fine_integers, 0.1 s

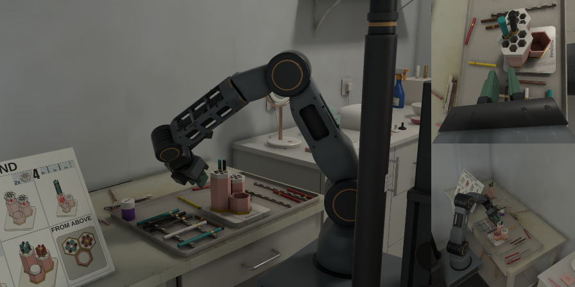R 468 74 125, 14 -70 -70, -99 -8 -11, 20. Base. Camera -386 956 537, 65 -72 -25, -75 -66 -2
46757,7384,12467,18322,-17692,8760,1983,0,0,0

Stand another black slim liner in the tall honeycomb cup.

47306,8019,10891,18989,-19048,7119,1983,-15,0,1
